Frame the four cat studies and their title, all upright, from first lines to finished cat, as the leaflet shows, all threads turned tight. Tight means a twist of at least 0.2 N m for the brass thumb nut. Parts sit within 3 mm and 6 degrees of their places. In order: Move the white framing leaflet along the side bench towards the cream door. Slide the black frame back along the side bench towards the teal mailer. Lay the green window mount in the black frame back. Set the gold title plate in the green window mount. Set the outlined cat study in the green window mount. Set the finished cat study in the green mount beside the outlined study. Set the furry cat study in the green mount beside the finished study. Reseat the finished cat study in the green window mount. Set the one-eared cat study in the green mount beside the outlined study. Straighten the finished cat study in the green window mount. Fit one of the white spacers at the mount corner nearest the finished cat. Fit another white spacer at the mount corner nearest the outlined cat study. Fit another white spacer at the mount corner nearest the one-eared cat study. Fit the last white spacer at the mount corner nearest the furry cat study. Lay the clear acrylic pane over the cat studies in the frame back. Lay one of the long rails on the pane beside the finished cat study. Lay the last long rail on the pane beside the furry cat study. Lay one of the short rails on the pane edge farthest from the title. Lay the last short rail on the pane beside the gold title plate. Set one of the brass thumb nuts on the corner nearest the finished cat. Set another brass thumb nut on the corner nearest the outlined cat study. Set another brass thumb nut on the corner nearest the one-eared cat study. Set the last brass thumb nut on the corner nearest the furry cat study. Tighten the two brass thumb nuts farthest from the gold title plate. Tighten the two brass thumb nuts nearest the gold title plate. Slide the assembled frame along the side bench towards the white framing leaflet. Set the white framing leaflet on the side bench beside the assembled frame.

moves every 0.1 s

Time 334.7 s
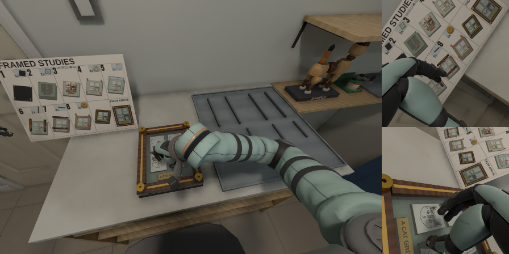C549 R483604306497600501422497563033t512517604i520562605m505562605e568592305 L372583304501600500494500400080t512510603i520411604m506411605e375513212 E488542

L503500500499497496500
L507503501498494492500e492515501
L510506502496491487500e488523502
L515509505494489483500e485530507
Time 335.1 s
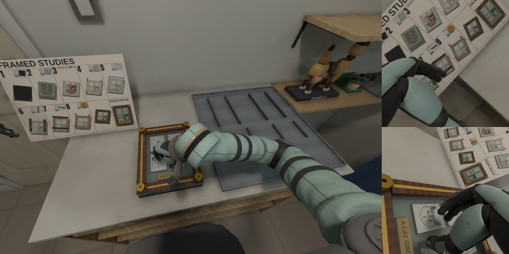C549 R483604306497600501422497563033t512517604i520562605m505562605e568593306 L376585305516599496505495400080t512510603i520411604m506410605e372518213 E488542

L522511510491487480500
L531512515488487479500
L539512520484487479500e488540533
L548509526481487482500e493537545
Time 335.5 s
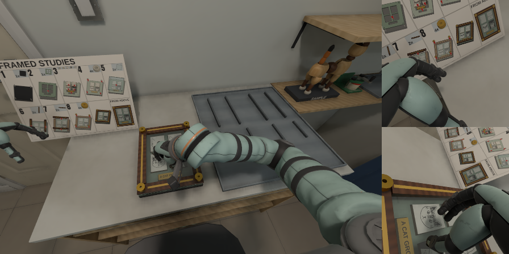C549 R483604306497600501422497563033t512517604i520562605m505562605e569593306 L392591312548586483519471406080t512510603i520411604m506410605e366534222 E488542

L556504530479488487500e500531558
L561499531478488494500e508522564
L564493531480489503500
L563487531483489511500
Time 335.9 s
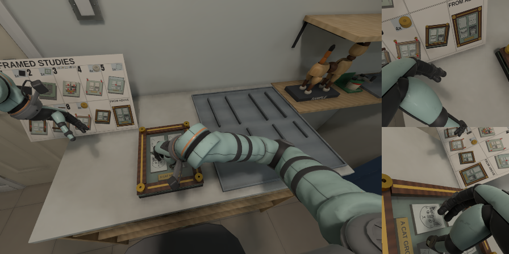C549 R483604306497600501422497563033t512517604i520562605m505562605e568592305 L418590325555576466532443425080t512510603i520411604m506410605e370544249 E488542

L560481529488488518500
L555475527495487524500e544479564
L550469525502487527500e549475555
L544466522509488527500e551469544
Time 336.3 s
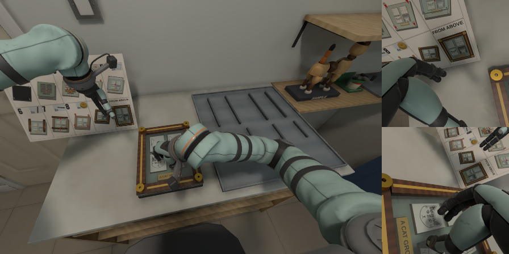C550 R482604306497600501422497563033t512517604i520562605m505562605e568592305 L440580337531590470564457437080t512510603i520411604m506410605e388535276 E488542

L537464519514489525500e548468532
L531465515515490521500e545472524
L525469511515492517500e538477517
L519475507513495512500e529483510
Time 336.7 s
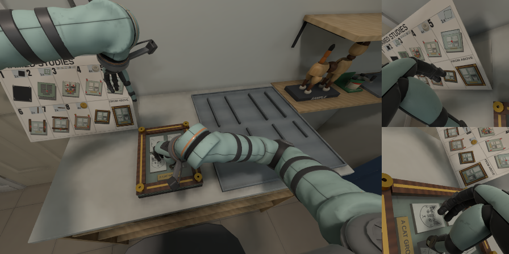C550 R482604306497600501422497563033t512517604i520562605m505562605e568593305 L451568344507599491580489440080t512510603i520411604m506410605e407522287 E488542

L512484504509497508500e517491505
L505492501e508498503
Le503499501
hold
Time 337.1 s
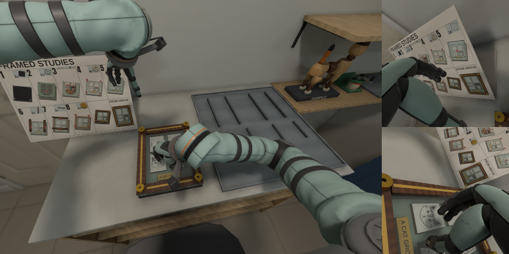C549 R482604306497600501422497563033t512517604i520562605m505562605e568593305 L454564345500600499582500442080t512510603i520411604m506410605e412519288 E488542

L499499499501500500500
Lt500498500m500501500
R502498504500494500500 L500502498t500490501i500506501m500507500
R504498512500485500500 L500509498t500484501i500511501m500512500
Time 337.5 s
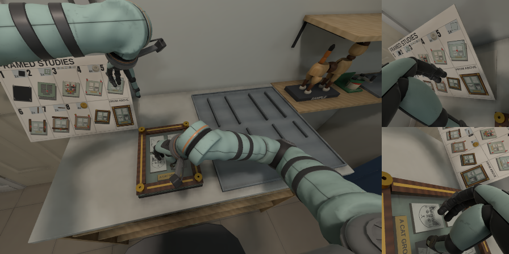C549 R483604307497600501420497560033t512517604i520562605m505562605e569592305 L454564345500600500582500442080t513507604i520413605m506412605e412519288 E488542

R507499522501475499500 L500515499t500485501i500513500m500512500
R510499530501466499500e521493500 L500519500t500487500i500511500m500512500
R512498534501460500500e514492502 L500522500t500488500i500511500m500512500
R512497535501458500500e503489506 L500526499t500490500i500512500m500512500
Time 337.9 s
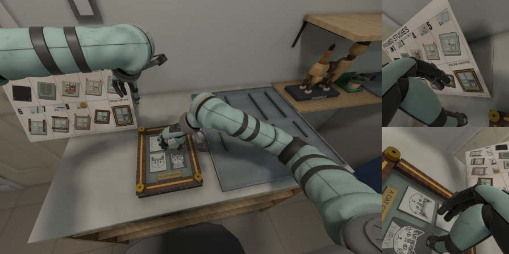C550 R487604319498600500401498516033t512517604i520562605m505562605e577589305 L454573345500600500582500442049t513490604i520428605m505427605e411524290 E488542

R511497535501458499500e491486511 L500528498t500495500i500510500m500510500
R511498535501458499500 L499528498t500497500i500505500m500505500
R510499535501458499500 L499529498t501500500i500501500m500501500e499525505
R511499535501459500500 L500529498t501494499i500503499m500502499
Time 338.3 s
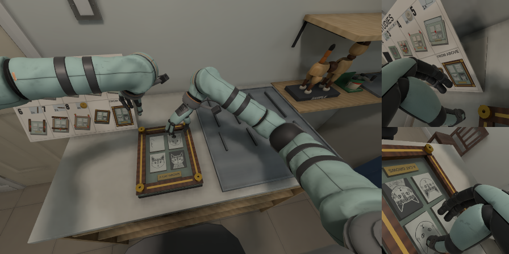C550 R492604335499600500411499454033t512517604i520562605m505562605e570581311 L454586345500600500582500442035t513485605i519437605m505436605e410532291 E488542

R510498532501462500500 L500529499t500499500i501501500m500502500
R509498528501466499500 L500528499t500495499i500504499m500503499
R508498522501471499500 L499525498t499502500i500499500m500500501
R506499517502477499500 L499521498
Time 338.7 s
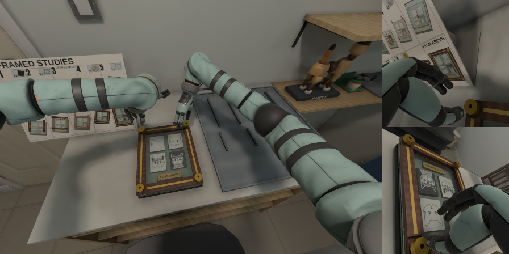C550 R497604349498600499449498414033t512517604i520562605m505562605e556569317 L454600345500600500582500442030t513482604i520439605m505438605e411541292 E488542

R505502513502482499500 L500517498
R505505511501486498500 L501514498
R503505507501491499500 L501509499
R501502502501496499500
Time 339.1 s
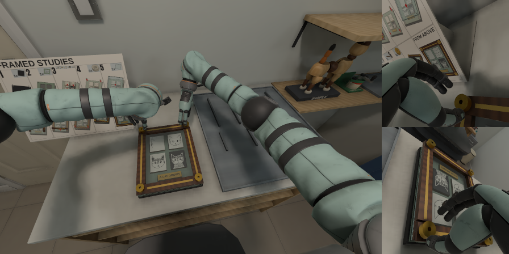C550 R498606354499600499465499406033t512517604i520562605m505562605e546564318 L454606345500600500582500442033t512484604i520438605m505437606e411545293 E488542

L500499499
hold
R501498497
hold
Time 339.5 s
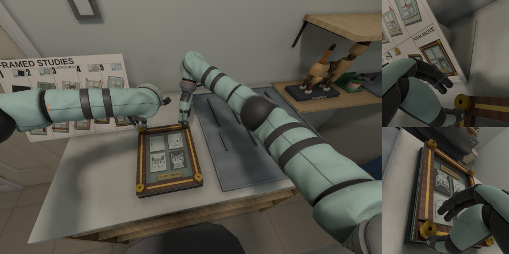C550 R498606354500600500466500406033t512517604i520562605m505562605e545564318 L454606345500600500582500442033t512484604i520438605m505437606e411545293 E488542

hold
L499498500
hold
hold
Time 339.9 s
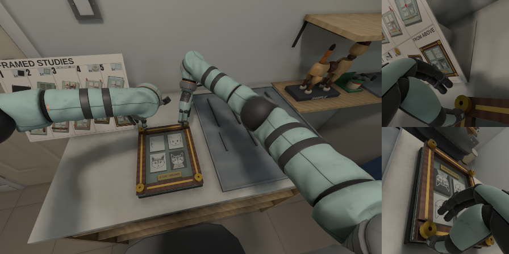C550 R498606353500600500465500406033t512517604i520562605m505562605e545564318 L453606345500600500582500442033t512484604i520438605m505437606e411545293 E488542

R501499498 L501500498
R501503498 L501504498
R501508497 L501508498
R500510497 L501510498500500499500
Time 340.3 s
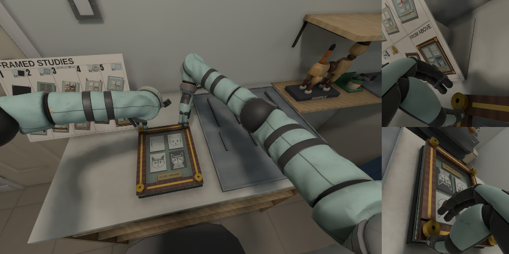C550 R498609353500600500465500406033t512517604i520562605m505562605e545565318 L454609345500600500582500442033t512484604i520438605m505437606e411547293 E488542

R500509498 L501509498
R501504498 L501505498
R501500498501500500500
L500498499
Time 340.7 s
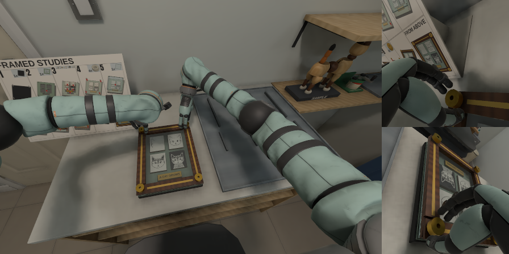C550 R498611353500600500465500406033t512517604i520562605m505562605e545566317 L454611345501600500582499442033t512484604i520438605m505437606e411549293 E488542

hold
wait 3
R501497497
hold
hold
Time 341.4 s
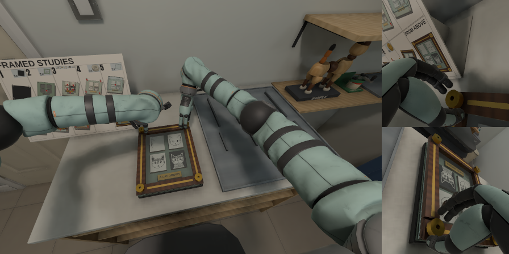C550 R498611353500600500465500406033t512517604i520562605m505562605e546567317 L454611345501600500582500442033t512484604i520438605m505437606e411549293 E488542

hold
R500500498500501500500t500505500i500495500m500496500 L500500499t500496500i500504500m500506499
R500502498500502500500 L500502499500501500500
R500502498500502500500i500495500m500496500 L500502499500502500500m500505500
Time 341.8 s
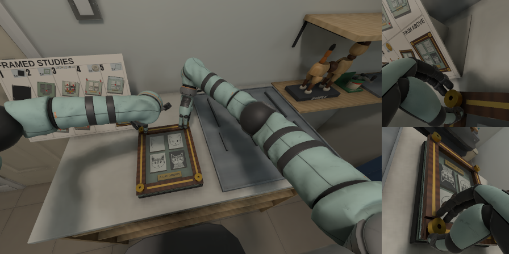C550 R498612353500600500464500407027t512520604i520559605m505559605e546567317 L454612345501600500581500442027t513481604i520440605m505441605e411549293 E488542

R501500498500502500500t500504500i500495500m500496500 L501501498500503500500t500497500i500504500m500504500
R501499498500503500500i500495500m500496500 L501499498500504500500t500497500i500504500m500504500
R501499498500504500500t500498500i500495500m500496500 L500498499500504500500t500497500m500505500
R500498498500506500500i500494500m500496500 L500498499500505500500t500497500i500499500m500499500
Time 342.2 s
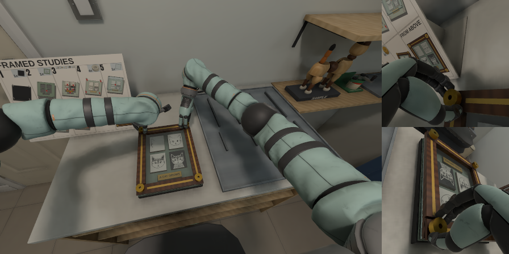C550 R498612353500600500459500409021t512521604i520554606m505555605e547568317 L454612345501600500578499437020t513478604i520444605m505445606e410550292 E488542

R501498498500510500500t501503500i500498500m500499500 L501498499500510500500t500496500m500499500
R501499499500526500500t501511498i499495498m500497499 L501499499500527500500
R501499499500544500500t502518496i498493497m500495498 L500499499500544500500t500499500
R501498499500553500500t502519494i498491496m500493496e547528488 L500498499500551500500t500496499i500503500m500504499
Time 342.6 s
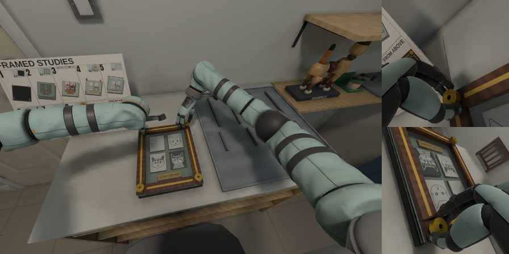C550 R498612353501600500421501438017t511523604i520553605m505554605e558574315 L454613345500600499539499408021t513476604i520442605m505443606e401554287 E488542

R501498498500554500500t503519494i498489496m500491496 L499499498501554500500t500489497i499506499m500508497
R501498498500554501500 L499499498501554499500t501482494i499509498m499511496
R501498498501554501500 L499498498500554499500t500483494
R501498498501553501500t505517495e525512486 L499498499499553499500t500483494i499508498m500511496
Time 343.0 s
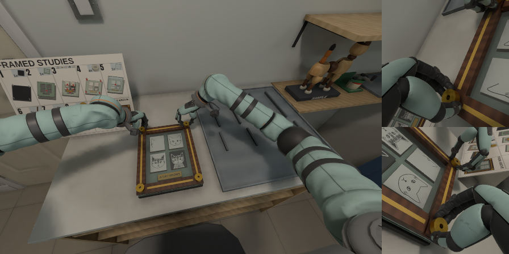C550 R498612353501600500401501514016t510524604i521552605m506554605e576582309 L454613344499600499460498408016t514473604i520445605m505444605e389555278 E488542

R501498498500552501500 L499498500500552499500m500511496
R501498498500553501500 L499498500500551499500t499484495
R501499498500554500500 L500498500500552499500
R501498498500554500500e483509500 L500498500500554499500
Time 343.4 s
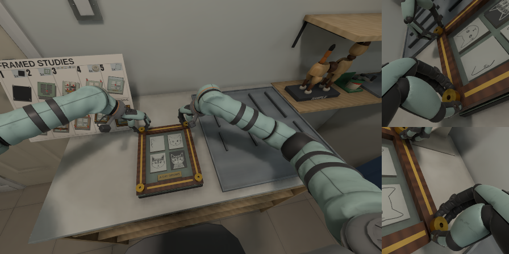C550 R498612353501600499441501581016t512525604i521553605m506555605e579585306 L453613345499600499407499463016t515474604i520445605m505445605e390558278 E488542

R501498498500554500500 L500498500500554499500
R500499498500554500500i497487496m499488495 L501498500500554499500t497484494
R500498498501553500500 L501498499499553500500
R500498498501543499500 L502498499499543500500
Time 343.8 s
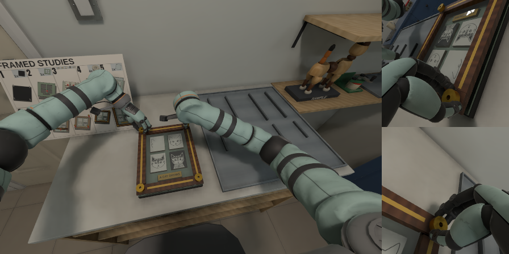C550 R498613353499600499515501599016t513525604i521554606m505554605e565590307 L453613345500600500408500540016t514474604i520445605m505445605e406562288 E488542

R500498497501531499500 L502497499500531500500
R500498497500525499500m500490496 L502497499500525501500e536502513
R498496498501523500500e458520481 L502497498500524501500
R499497498501519500500e450527468 L502498498500519500500
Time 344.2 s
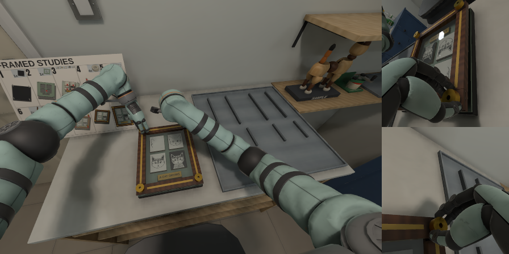C550 R498612353499600500550500586016t512525604i521553606m505554605e549597301 L453613345500600500430500571016t514474604i520445605m505445605e419562294 E488542

R501499497500510499500 L502498498500510500500
hold
R500498497 Lt497484494
R500498497500500500500
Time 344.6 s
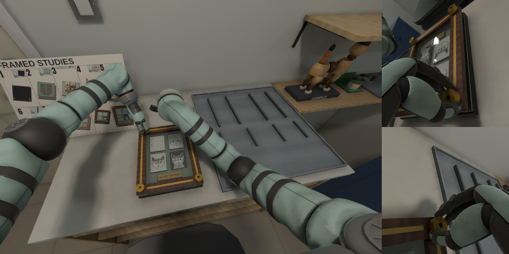C550 R498612353500600500555500583016t513525604i521553606m505554605e541602295 L454613345500600500434500575016t514474604i520445605m505445605e423562295 E488542

L501497498
R500498497500499500500t501509498i499493498m500494498 L501497498500499501500t498491497i500504499m500506498
R500498497500497500500t500501500i500499500m500499500 L502498498500497501500t500499500i500501500m500501500
R500498497499496500500t500499500i500501500m500501500 L501497498500496500500t500501500i500499500m500499500
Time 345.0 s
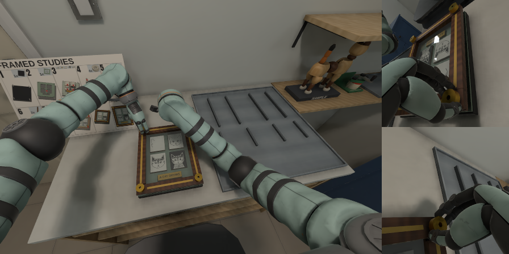C550 R498612353500600500553500585018t514524605i521555606m505555606e542602296 L454613345500600500432500573018t514475604i520445605m505444606e422562295 E488542

R500498497499495500500t500498500i499501500m500502500 L501497498500495500500t500501500i500498500m500499500
R500496498500486500500t500498500i499501500m500502500 L501495498500486500500t500502500i500498500m500498500
R500492499500466500500t500497500i499501500m500502500 L501491498500466500500t500502500i500497500m500498500
R500491499500451500500t500494500i499507499m500506499 L500491497499451500500t500506500i500495500m500495500
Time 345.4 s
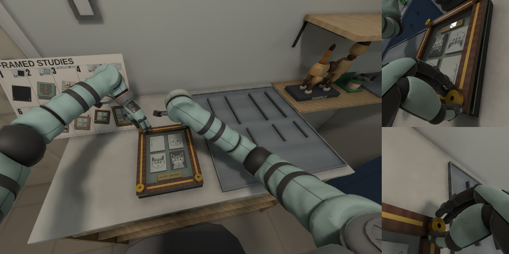C550 R498611353500600500529500596022t513522604i521557606m505558606e553598301 L454611345499600500415499553022t514477604i520443605m505442606e413563291 E488542

R501493498500446500500i500506499m500505499 L500494497500446500500t499506500i500496500m500496499e452513471
R501496498499445500500t499496500i500504499m501503500e546484504 L500497498500445499500e458510470
R501497499499445501500e535490499 L500498499500445499500t499502500
R501497500500445501500 L500499499500445499500
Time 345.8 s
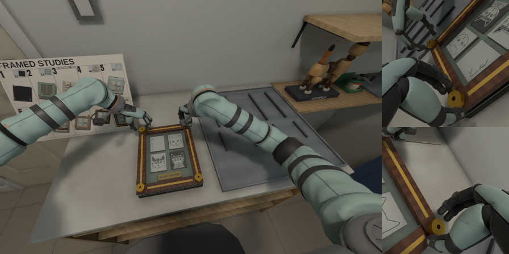C549 R498610352501600499442501581032t513517604i520562605m505562606e574590305 L453610346498600499407498464032t513483604i520439605m505438605e394565280 E488542

R502498501500445501500 L501499498501445499500
R501498501499445501500 L501499498501446499500
R501498501499446501500e489492508 L501499498500446499500e499496500
R500498500500446501500 L501498499500445499500
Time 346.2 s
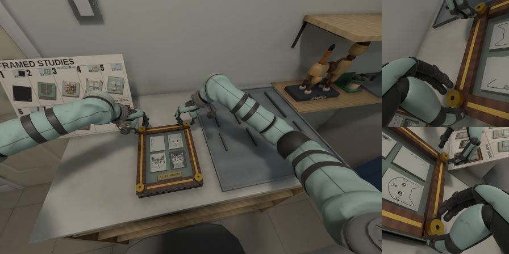C550 R498610353502600500401502512032t513517604i520562605m506562606e576585308 L453611345500600498463498407032t513483604i520439605m505438605e388561276 E488542

R500498500500445501500 L501498500501445500500
R500498499500445501500 L500498500501445501500
R499498499500446501500 L500498500500445501500
R499499498500446500500 L500499499500445501500
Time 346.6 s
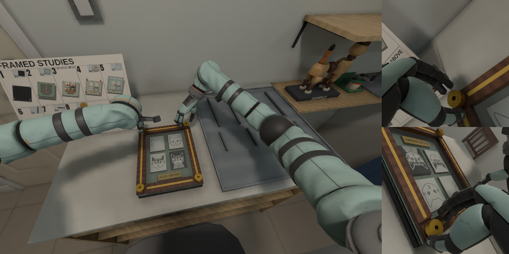C550 R498610353500600500424500435032t513517604i520562605m506562606e562577314 L454610345502600499543499410032t513483604i520439605m505438605e397561283 E488542

R500501498500445499500 L500501499500445501500
R500501498501456500500 L500502499500455501500
R500499498501478500500 L500500499500477502500
hold
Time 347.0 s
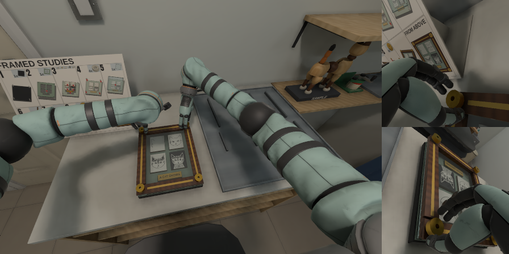C550 R498611353499600500466500406032t513517604i520562605m506562606e546568317 L454612345500600500582500443032t513483604i520439605m505438605e410558291 E488542

R501498498
hold
L501498499
R500499498t500506500i500495500m500494500 L501499499t500495500i500505500m500504500
R501502499500501499500 L501501499499502500500
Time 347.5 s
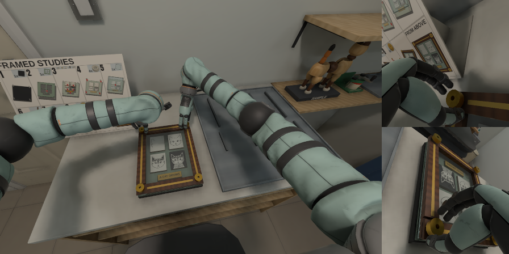C550 R498611353500600500465500406030t513518604i520561605m506561606e545567317 L454611345500600500582500443030t513482604i520439605m505439605e411557292 E488542

R502503499500502499500i500495500m500494500 L501502499499503500500t500495500i500505500m500504500
R501501498500502499500t500505500i500495500m500494500 L501501499500502500500t500496500i500505500m500504500
R500499498500503500500t500504500i500495500m500494500 L500499499500503500500t500496500i500505500m500504500
R500498498500504500500t500499500i500495500m500499499 L500499499500504500500t500496500i500501500m500504500
